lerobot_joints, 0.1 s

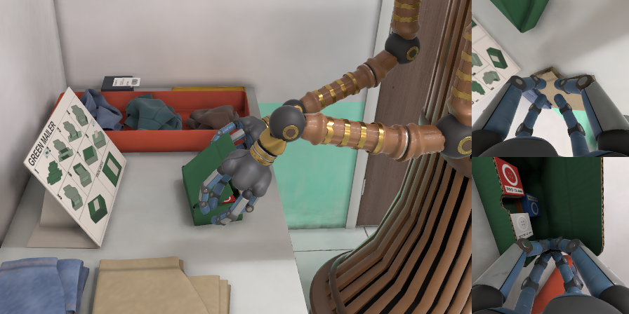R joints -29 -16 11 88 38 -2 24, 634 -90 94, 90 30 -32, 43 -76 49, 4, tips 0 -12 178, 11 -2 179, 1 12 178, -11 4 179. L joints -31 -4 32 107 4 -69 5, 663 262 156, 56 -1 -83, -83 -10 -56, 30, tips 0 25 178, 25 0 179, 0 -25 179, -25 0 179. Torso joints 589. Base. Camera 760 1318 976, -11 -84 -53, -99 12 2
{"right_j1.pos": -29.3, "right_j2.pos": -15.6, "right_j3.pos": 11.4, "right_j4.pos": 88.4, "right_j5.pos": 38.0, "right_j6.pos": -1.9, "right_j7.pos": 23.8, "right_grip.pos": 2, "right_thumb_x.pos": 0.0, "right_thumb_y.pos": -11.6, "right_thumb_z.pos": 178.3, "right_index_x.pos": 11.1, "right_index_y.pos": -2.1, "right_index_z.pos": 179.0, "right_middle_x.pos": 0.9, "right_middle_y.pos": 12.2, "right_middle_z.pos": 178.5, "right_ring_x.pos": -10.7, "right_ring_y.pos": 3.6, "right_ring_z.pos": 178.6, "left_j1.pos": -30.8, "left_j2.pos": -4.5, "left_j3.pos": 32.0, "left_j4.pos": 106.9, "left_j5.pos": 3.5, "left_j6.pos": -69.0, "left_j7.pos": 5.2, "left_grip.pos": 15, "left_thumb_x.pos": 0.0, "left_thumb_y.pos": 24.6, "left_thumb_z.pos": 178.4, "left_index_x.pos": 24.9, "left_index_y.pos": 0.2, "left_index_z.pos": 178.6, "left_middle_x.pos": -0.2, "left_middle_y.pos": -24.8, "left_middle_z.pos": 178.7, "left_ring_x.pos": -24.7, "left_ring_y.pos": -0.1, "left_ring_z.pos": 178.8, "t1.pos": 589.0, "forward.pos": 0.0, "left.pos": 0.0, "turn_left.pos": 0.0}

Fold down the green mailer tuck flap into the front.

{"right_j1.pos": -29.9, "right_j2.pos": -15.5, "right_j3.pos": 11.9, "right_j4.pos": 88.2, "right_j5.pos": 38.2, "right_j6.pos": -2.1, "right_j7.pos": 23.8, "right_grip.pos": 0, "right_thumb_x.pos": 0.0, "right_thumb_y.pos": 0.6, "right_thumb_z.pos": 170.4, "right_index_x.pos": -9.1, "right_index_y.pos": 0.2, "right_index_z.pos": 166.6, "right_middle_x.pos": 0.4, "right_middle_y.pos": -6.0, "right_middle_z.pos": 167.7, "right_ring_x.pos": 8.2, "right_ring_y.pos": -0.3, "right_ring_z.pos": 167.0, "left_j1.pos": -28.7, "left_j2.pos": 5.0, "left_j3.pos": 34.1, "left_j4.pos": 102.4, "left_j5.pos": -1.1, "left_j6.pos": -81.2, "left_j7.pos": -3.5, "left_grip.pos": 15, "left_thumb_x.pos": 0.0, "left_thumb_y.pos": 24.7, "left_thumb_z.pos": 178.4, "left_index_x.pos": 25.1, "left_index_y.pos": -0.3, "left_index_z.pos": 178.6, "left_middle_x.pos": -0.3, "left_middle_y.pos": -24.5, "left_middle_z.pos": 178.6, "left_ring_x.pos": -24.5, "left_ring_y.pos": -0.2, "left_ring_z.pos": 178.7, "t1.pos": 588.9, "forward.pos": 0.1, "left.pos": -0.1, "turn_left.pos": 0.0}
